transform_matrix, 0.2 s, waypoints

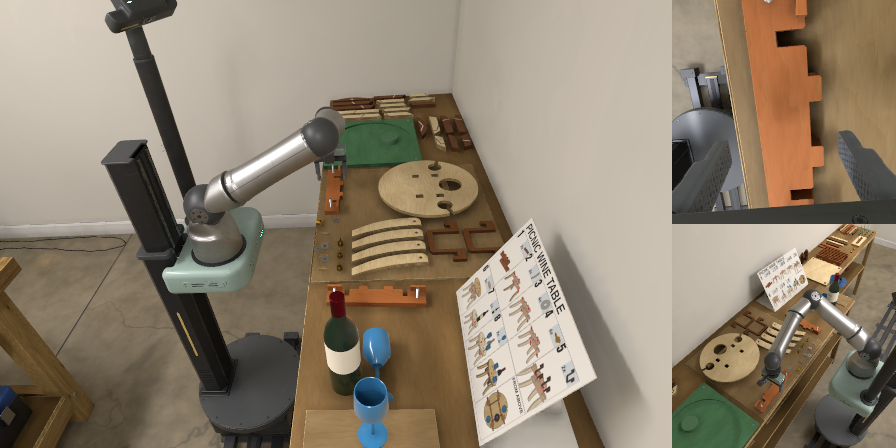R 364 373 82, 0 0 -100, 100 1 0, 81. Base. Camera 501 -976 929, -8 78 -62, 100 4 -8
matrix: -0.012 1.000 -0.002 0.364 1.000 0.012 0.000 0.373 0.000 -0.002 -1.000 0.082; gripper: 0.081
base: 0.000 0.000 0.000

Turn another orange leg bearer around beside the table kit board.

matrix: -0.010 1.000 -0.001 0.364 1.000 0.010 0.002 0.372 0.002 -0.001 -1.000 0.062; gripper: 0.075
